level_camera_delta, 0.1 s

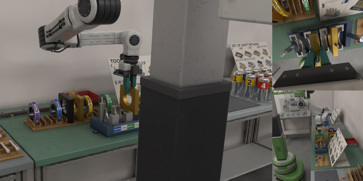R -11 414 1560, 0 100 1, 81 0 58, 20. Base. Camera 584, 1 26 97, 100 -5 0

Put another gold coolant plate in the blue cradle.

R500508500500500500480 B500500500
